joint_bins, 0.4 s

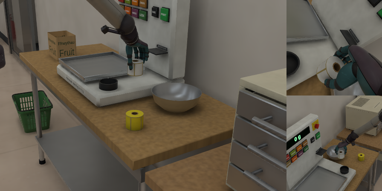R joints 61 60 13 74 54 25 -95, 531 -449 1045, 12 -2 -99, 98 -14 12, 61, tips 16 10 125, 21 86 125, 4 87 125, -13 81 122, -27 82 110. Torso joints 886. Camera -848 -797 1474, 90 20 -38, 23 -97 2

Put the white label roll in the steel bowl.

112 153 86 74 128 132 190 124 127 129 127 128 128 128 128 128 128 128 128 128 128 128 128 128
